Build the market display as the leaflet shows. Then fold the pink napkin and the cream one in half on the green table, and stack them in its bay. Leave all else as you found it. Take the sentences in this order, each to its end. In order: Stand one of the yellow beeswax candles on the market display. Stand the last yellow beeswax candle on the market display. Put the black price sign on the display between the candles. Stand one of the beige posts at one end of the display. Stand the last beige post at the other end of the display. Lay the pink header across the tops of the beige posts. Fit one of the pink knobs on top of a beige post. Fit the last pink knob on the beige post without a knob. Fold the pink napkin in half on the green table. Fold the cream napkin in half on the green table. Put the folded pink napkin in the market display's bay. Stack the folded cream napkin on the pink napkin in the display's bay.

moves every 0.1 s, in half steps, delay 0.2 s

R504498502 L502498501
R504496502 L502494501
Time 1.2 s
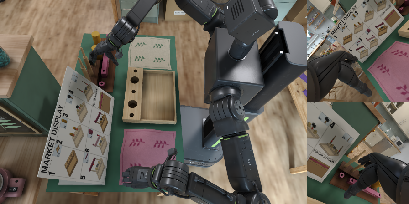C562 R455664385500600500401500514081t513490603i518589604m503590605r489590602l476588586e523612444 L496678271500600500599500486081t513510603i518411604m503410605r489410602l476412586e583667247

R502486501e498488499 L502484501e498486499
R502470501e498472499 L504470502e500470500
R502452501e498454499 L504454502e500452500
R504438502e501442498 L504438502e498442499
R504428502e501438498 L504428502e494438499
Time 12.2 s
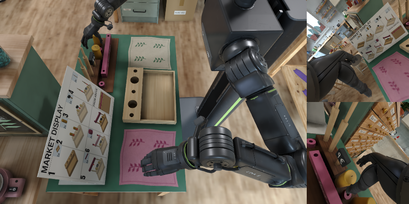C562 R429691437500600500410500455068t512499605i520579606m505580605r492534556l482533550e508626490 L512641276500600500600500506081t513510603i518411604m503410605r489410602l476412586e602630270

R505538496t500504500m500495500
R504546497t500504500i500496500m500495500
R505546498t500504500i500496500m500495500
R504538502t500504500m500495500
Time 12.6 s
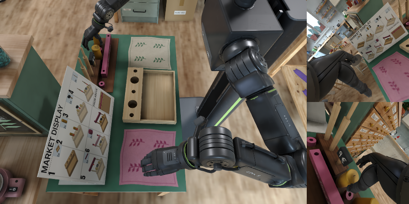C562 R429696437500600500410500455059t513503605i520575606m505575605r492534556l482533550e508629489 L512641276500600500600500506081t513510603i518411604m503410605r489410602l476412586e602630270

R504526502t500504500i500496500m500495500
Rt500504500i500496500m500495500
Rt500504500i500496500m500495500
Rt500504500i500496500m500495500
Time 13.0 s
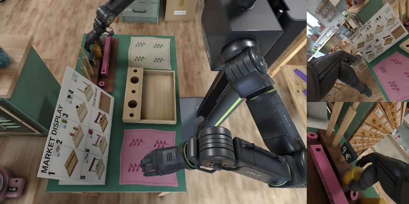C562 R429701437500600500410500455049t513508605i520570606m505568605r492534556l482533550e508631488 L512641276500600500600500506081t513510603i518411604m503410605r489410602l476412586e602630270

R502500501t500504500i500495500m500495500
Rt500504500i500495500m500495500
Rt500499500i500495500m500499500
Ri500494500
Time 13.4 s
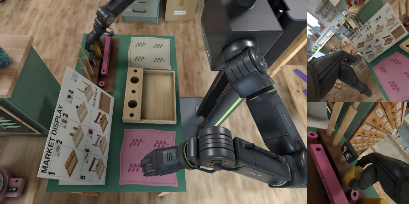C562 R429701437500600500410500455041t513511605i520565606m505564606r492534556l482533550e508631488 L512641276500600500600500506081t513510603i518411604m503410605r489410602l476412586e602630270

Ri500494500
R502496501i500496500
R502480501t500508499i500498499m500497499r500500499l501500499
R504458502500498500500t501513499i500497499m500495499r500500497l501500498
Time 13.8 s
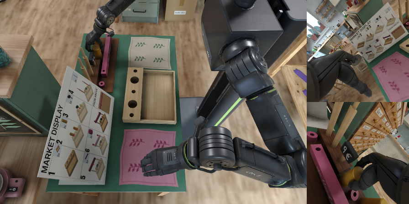C562 R429701437500600500410500455040t512509605i520560606m505563605r492534556l482533550e508631488 L512641276500600500600500506081t513510603i518411604m503410605r489410602l476412586e602630270

R504424500499496502500t501510499m500496499e504460518
R510396494500492500500t501509499i499495499m500495499l500500498
R532394474500492500500t501510499i499494499r500500498l500500498
R561410451500490500500t501512498i499493498m500494498r500500498
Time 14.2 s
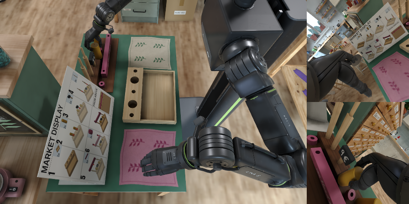C562 R429693437500600500411499454037t513512604i520561606m505562605r492534553l482533548e508627490 L512641276500600500600500506081t513510603i518411604m503410605r489410602l476412586e602630270

R587442429500490500500t501513498m500493498r500500498l501500498
R603470415500490500500t501515498i499492498r500500498
R610490407500490500500t501516498m500493498r500500498l500500498
R611500401500490500500r500500498
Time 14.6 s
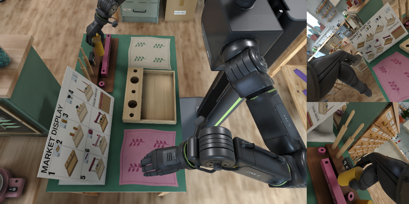C562 R440682428499600500414500450036t513512604i520560605m505562605r492534551l483533546e510622494 L512641276500600500600500506081t513510603i518411604m503410605r489410602l476412586e602630270

R609502398498490499500r500501498l500500498e485508478
R604502393498490499500e477508467
R598500387498490499500
R592500382500490500500
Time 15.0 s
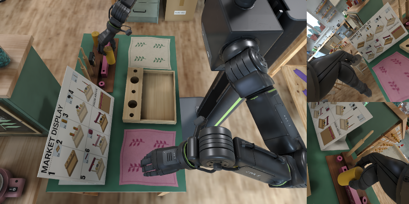C562 R456682412499600500416500445035t513513605i520560605m506562605r492534548l482533544e509623492 L512641276500600500600500506081t513510603i518411604m503410605r489410602l476412586e602630270

R583500377500490500500r500501499l500501500
R576498373500490500500
R568498368498490499500e455516395
R562498365498490499500e457512383
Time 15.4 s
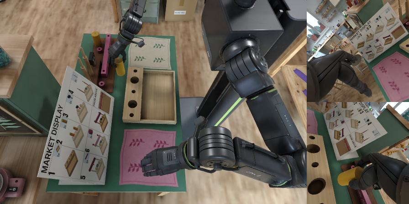C562 R469682393499600500419500441035t513513605i520560605m506562605r492535548l482534543e503626481 L512641276500600500600500506081t513510603i518411604m503410605r489410602l476412586e602630270

R557496363498492499500e463510377
R553498365498492499500e471512374
R548510378498492499500
R541524397499492502500
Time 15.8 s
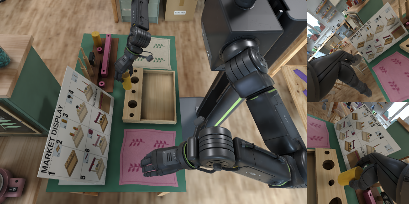C562 R477682372500600500422500437035t513513605i520560605m506562605r492535548l482534543e496628463 L512641276500600500600500506081t513510603i518411604m503410605r489410602l476412586e602630270

R529534429
R519538460
R509528484
R505516496
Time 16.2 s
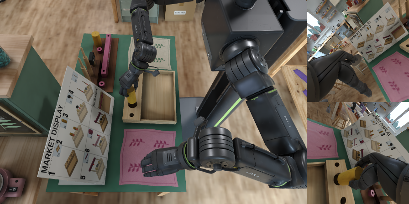C562 R482686359500600500424500435035t513513605i520560605m506562605r492535548l482534543e495632450 L512641276500600500600500506081t513510603i518411604m503410605r489410602l476412586e602630270

hold
hold
hold
hold
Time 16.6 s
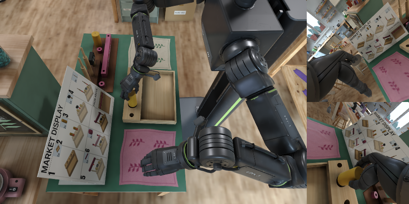C562 R483689358499600500424499435035t513513605i520560605m506562605r492535548l482534543e496633449 L512641276500600500600500506081t513510603i518411604m503410605r489410602l476412586e602630270

R502500501505500503500
R505500498511500506500
R506502497513500509500
R506504497513500509500
R505512498510500508500
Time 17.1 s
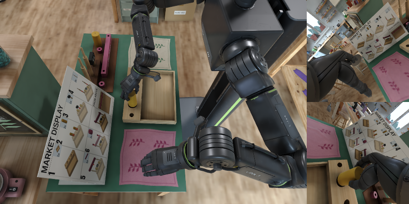C562 R483689358497600504424500435035t513513605i520560605m506562605r492535548l482534543e495633447 L512641276500600500600500506081t513510603i518411604m503410605r489410602l476412586e602630270

R503522499507500504500
R502532501
R502538501e504514489
R504542502
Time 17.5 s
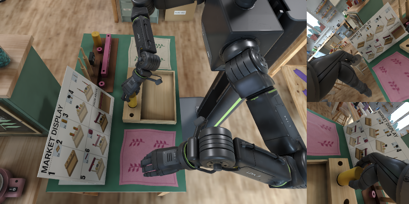C562 R483692357494599508424501435035t513513605i520560605m506562605r492535548l482534543e496634444 L512641276500600500600500506081t513510603i518411604m503410605r489410602l476412586e602630270

R504542502
R504534502
R501526503
R501514503
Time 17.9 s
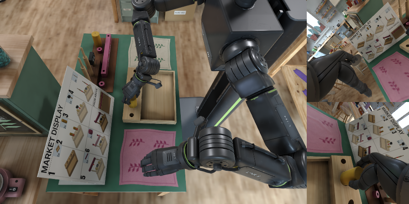C562 R483699357494599509424502435035t513513605i520560605m506562605r492535548l482534543e497637443 L512641276500600500600500506081t513510603i518411604m503410605r489410602l476412586e602630270

hold
hold
hold
Rt500512498i500494499m499494498l500501499
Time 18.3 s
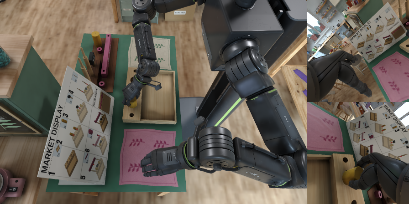C562 R483701357494599509424501435035t513513605i520560605m506562605r492535548l482534543e497638443 L512641276500600500600500506081t513510603i518411604m503410605r489410602l476412586e602630270

R502496501t500504500i500498500m500498500l500501500
Rt500499500i500501500m500501500l500499500
R502494501t500499500i500501500m500502500l500499501
R502480501t500499500i500502500m500502500
R500464504t500498500i500502500m500502500
R490450522t500495500i500507500m500506500r500500501
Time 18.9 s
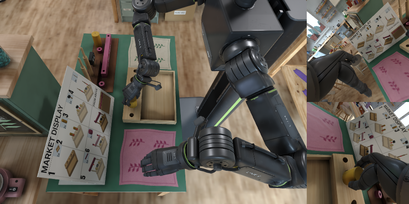C562 R483700357494599509424501435040t513510605i520562605m505564605r492535547l482534543e497638443 L512641276500600500600500506081t513510603i518411604m503410605r489410602l476412586e602630270

R479448543498500499500t500490500i500513500m500511500r500499504l501499502
R464460569t500489500i500515500m500514500r500499503l501499504e493466571
R454476589496500498500t500493500i500511500r500499506e499472589
R446488603e505476599
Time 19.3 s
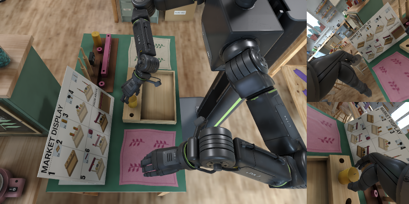C562 R482694360495600508424501435056t513503605i520571606m505572605r492535550l482533545e496633449 L512641276500600500600500506081t513510603i518411604m503410605r489410602l476412586e602630270

R445496609496500498500l500500501e512478602
R442498610l500500501
R444498611r500500501l500500501
R442500610498500499500l500500501
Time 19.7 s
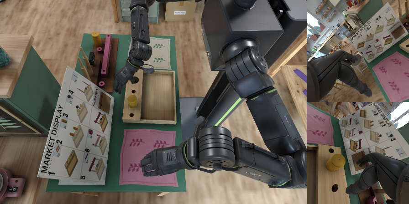C562 R473692375495600507424501435068t513498605i520579605m505579605r492534554l482533548e497630464 L512641276500600500600500506081t513510603i518411604m503410605r489410602l476412586e602630270

R442500610l500500502
R442498610496500498500
R442498610e530476571
R442498610496502498500
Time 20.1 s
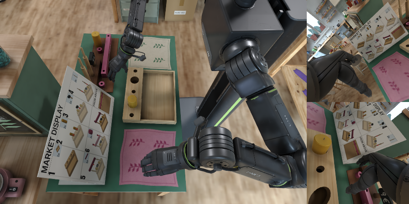C562 R464692392496600505424501435068t513498605i520579605m505579605r492534555l482533550e501627478 L512641276500600500600500506081t513510603i518411604m503410605r489410602l476412586e602630270

R442500610
R442498610
R442498610498500499500
R444498611498500499500
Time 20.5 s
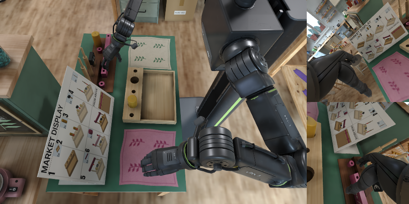C562 R455692408497600504424500435068t513498605i520579605m505579605r492534555l482533550e506624487 L512641276500600500600500506081t513510603i518411604m503410605r489410602l476412586e602630270

R441498611496500498500
R441498611e522488530
R442498610e517490523
R442498610498500499500
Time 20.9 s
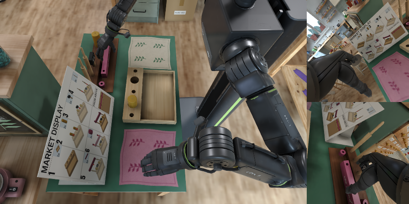C562 R447692425498600503424500435068t513498605i520579605m505579605r492534555l482533550e510622494 L512641276500600500600500506081t513510603i518411604m503410605r489410602l476412586e602630270

R442500610498500499500
R442498610
R442500610498500499500
R443498608498500499500
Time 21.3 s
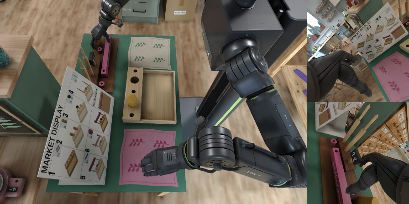C562 R437692441499600502424500435068t513498605i520579605m505579605r492534555l482533550e513623496 L512641276500600500600500506081t513510603i518411604m503410605r489410602l476412586e602630270

R446500603496500500500
R456500585
R467498564
R482498538
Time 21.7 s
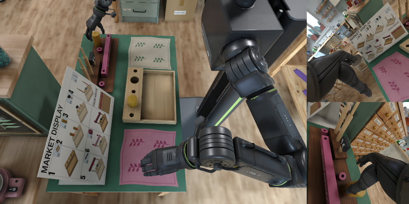C562 R429692458500600500424500435068t513498605i520579605m505579605r492534555l482533550e512627495 L512640277500600500600500506081t513510603i518411604m503410605r489410602l476412586e602630270

hold
hold
R501498503
hold
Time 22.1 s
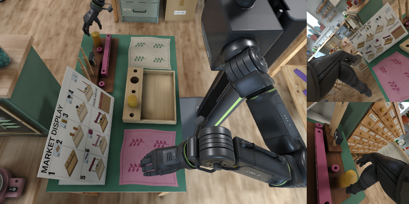C562 R425692464500600499424499435068t513498605i520579605m505579605r492534555l482533550e512628494 L512640277500600500600500506081t513510603i518411604m503410605r489410602l476412586e602630270

hold
R503510499501500498500t500501500i500498500m500497500
R505522496t500504500i500496500m500495500
R506536497503500499500i500496500m500495500
R505544496t500503500i500496500m500495500
R504544497t500503500i500496500m500495500
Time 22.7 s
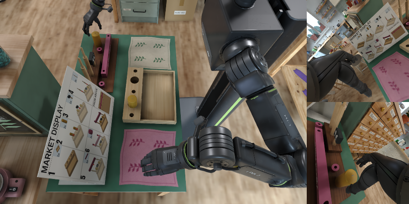C562 R425694464500600500424500435063t513501605i520577605m505576605r492534555l482533550e511630493 L512640277500600500600500506081t513510603i518411604m503410605r489410602l476412586e602630270

R503538499t500503500i500496500m500495500e494516485
R504526502t500503500i500496500m500495500
Rt500503500i500495500m500495500
Rt500503500m500495500
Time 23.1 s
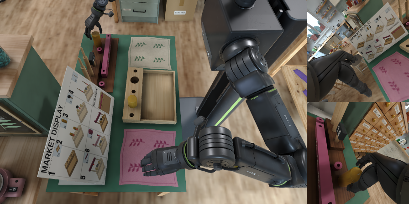C562 R426700463500600501424501435054t513504605i520572605m505570605r492534555l482533550e511632491 L512640277500600500600500506081t513510603i518411604m503410605r489410602l476412586e602630270

Rt500503500i500495500m500495500
Rt500503500i500495500m500495500
Rt500504500i500495500m500495500
Ri500495500m500495500
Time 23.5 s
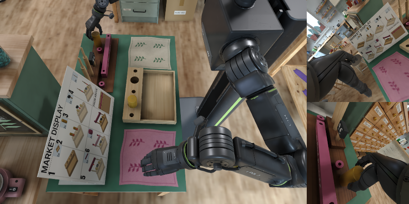C562 R426701463500600501424501435045t513507605i520566605m505564605r492534555l482533550e511632491 L512641277500600500600500506081t513510603i518411604m503410605r489410602l476412586e602630270

Rt500499500i500494500m500501500
Ri500494500
R502496501i500497500
R502480501t500508499m500495499l500500499
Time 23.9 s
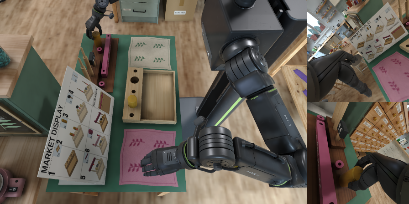C562 R426701463500600501424501435041t513508605i520560606m505562606r492534555l482533550e511632491 L512641277500600500600500506081t513510603i518411604m503410605r489410602l476412586e602630270

R502456501t501515498i499496498m500492498r500500498l500500498
R504418497t501519497i499493498m500490497l501500498
R510392490t500511499i499495498m500494498r500500497l501500498
R533392465i499494499m500493498l501500498e524434540
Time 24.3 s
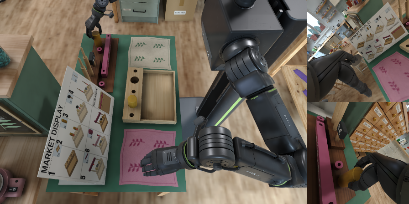C562 R426698463500600501424501435037t513510604i520559605m505561605r492534554l482533549e511630493 L512641277500600500600500506081t513510603i518411604m503410605r489410602l476412586e602630270

R558412436t500512499r500500498e524438540
R580444407t501514498i499493499m500492498r499500498l500500498e529446539
R594472392t501516498r499500498l500500498e523460529 Le498500499
R602490385t501518497i499491498m499490497r500500498
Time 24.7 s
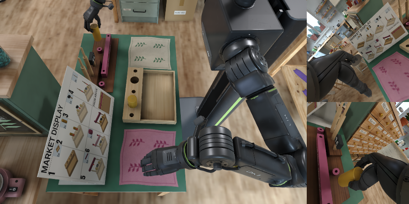C562 R430683458500600501424500435036t513511604i520559605m506561605r492534552l483533547e515620499 L512641277500600500600500506081t513510603i518411604m503410605r489410602l476412586e602630270

R604496381r500500498l500500498
R605500380
R605500380
R604500381498500499500r500501499l500501499
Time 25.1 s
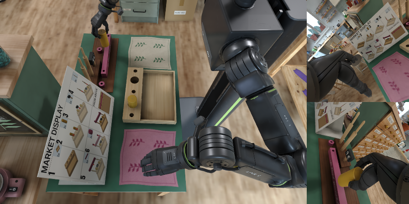C562 R445681440500600501424501435035t513511604i520558605m505560605r492534549l482533545e517617501 L512640277500600500600500506081t513510603i518411604m503410605r489410602l476412586e602630270

R604500381e474504472
R604500381
R603500383
R604500381r500501499l500501499
